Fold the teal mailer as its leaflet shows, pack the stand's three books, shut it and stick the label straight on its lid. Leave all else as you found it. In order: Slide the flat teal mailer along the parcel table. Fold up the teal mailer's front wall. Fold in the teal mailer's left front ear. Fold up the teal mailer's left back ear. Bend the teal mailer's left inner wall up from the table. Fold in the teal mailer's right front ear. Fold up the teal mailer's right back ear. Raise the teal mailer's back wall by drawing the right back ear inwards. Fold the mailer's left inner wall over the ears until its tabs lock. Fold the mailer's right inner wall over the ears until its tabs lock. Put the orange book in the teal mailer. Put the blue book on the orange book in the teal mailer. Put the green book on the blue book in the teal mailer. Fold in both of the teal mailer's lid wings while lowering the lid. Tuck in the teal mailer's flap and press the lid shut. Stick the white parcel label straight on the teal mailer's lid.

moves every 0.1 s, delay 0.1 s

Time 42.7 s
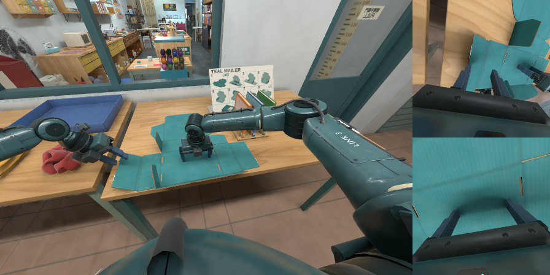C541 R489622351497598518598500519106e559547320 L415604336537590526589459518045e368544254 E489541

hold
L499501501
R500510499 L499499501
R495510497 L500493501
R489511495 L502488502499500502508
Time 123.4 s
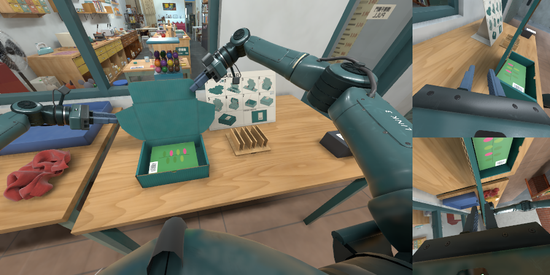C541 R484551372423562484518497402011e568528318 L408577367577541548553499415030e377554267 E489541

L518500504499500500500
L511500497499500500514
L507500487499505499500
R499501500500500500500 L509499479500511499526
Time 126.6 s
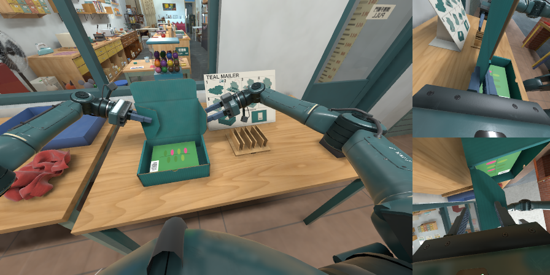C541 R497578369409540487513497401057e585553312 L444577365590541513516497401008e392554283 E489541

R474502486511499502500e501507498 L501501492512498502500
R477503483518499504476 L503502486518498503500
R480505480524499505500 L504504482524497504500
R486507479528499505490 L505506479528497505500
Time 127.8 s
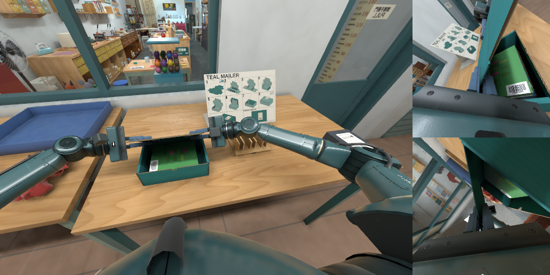C541 R484587350405527514513577438008e597569299 L447587345584528546509577437008e373569251 E489541

L501498501501498498516
L499500501
L495503500501499498531
L485506496501500499500
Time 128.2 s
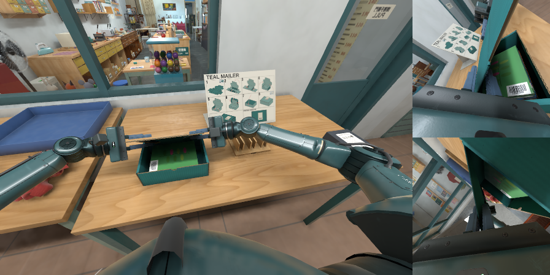C541 R484587350405527515513577438008e597569299 L447587345584526547510578438025e373569250 E489541

L475508492501500500519
L464506489
R499499500 L456503488500499500507e491492481
L468488490494497504500
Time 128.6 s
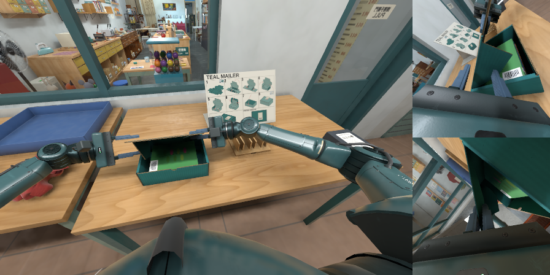C541 R484587350405527515513577438008e597569299 L434589342584526547510578438053e371570244 E489541

L490467492485494510506
L505456493481491514500
L509456493480490515505
L518463495480490515500
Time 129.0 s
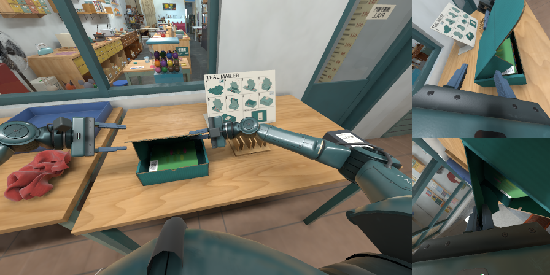C541 R484587350405527515513577438008e597569299 L430575338574548547506565424065e366556241 E489541

L530471497480490514506
L538476498480489514500
L541478499481489515506
L544481499481490514500e532466555
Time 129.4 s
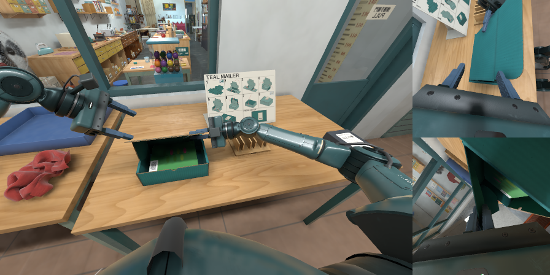C541 R484587350405528514513577438008e597569299 L444562337553576539507541409076e369544256 E489541

L545486499482490513504
L547492499483491513500
L548497500484492512500
L535501500489494508500
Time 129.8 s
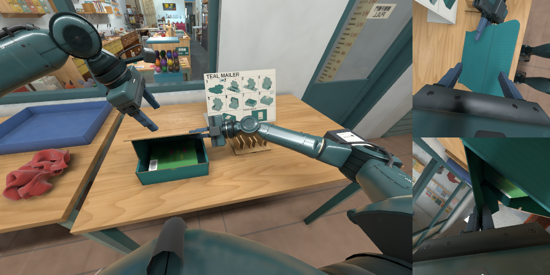C541 R484586350405528514513577438008e597568299 L464556336530593522514518403081e387529279 E489541

L515501499
hold
L499500500500500499500
R500500500501501502500
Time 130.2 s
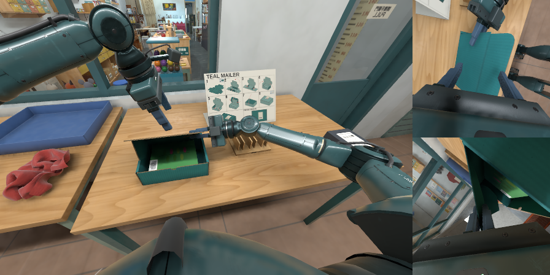C541 R484586350405527514513577438008e597568299 L470556336525595517517513402081e398525287 E489541

hold
hold
L500511500
L501523499
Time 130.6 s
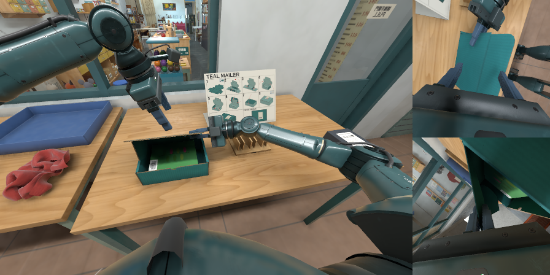C541 R484586350405527515513577438008e597568299 L470557336525595517517513402081e398525286 E489541

L501525495
L502522491
L501524493
L501527496498500500500e496511499
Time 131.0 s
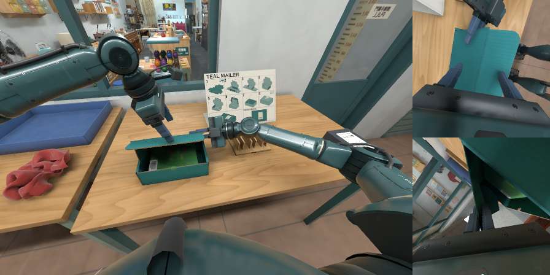C541 R484587350405527515512578439008e598569299 L471567333525595516517512402082e395530286 E489541

L500529500491500501500e505510505
L500529503486500501490e510511508
L499524505498500503500
L498515508515500504482
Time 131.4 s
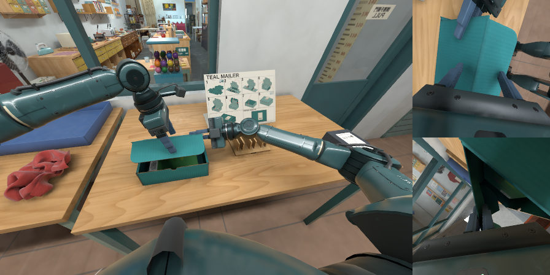C541 R484588350405527515512578438008e597569298 L471579333524597504517499401075e397535288 E489541

R499497498 L498511508520500504500
L498510508518500503491
L498508508515500503500
L498507506511500502497
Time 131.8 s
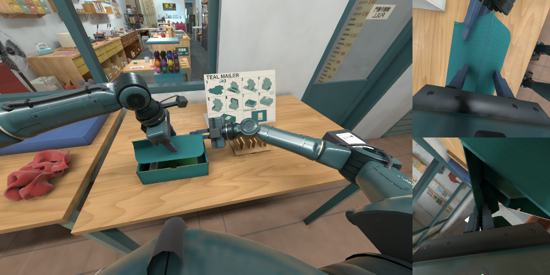C541 R484588350405527516512578439008e597569298 L470582336520593530516527405055e394536286 E489541

L499505505507500501500
L499505503504500501500
L499504502
hold
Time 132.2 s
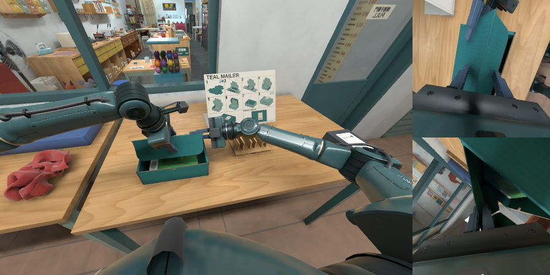C541 R484588351405527516512578438008e597569298 L470583338518590539516537408053e393537285 E489541

hold
R499500497503499502500 L499506501503500502500
R499504495507499503500 L500510501506500503500
R500506494510499503500 L500513499509500503500
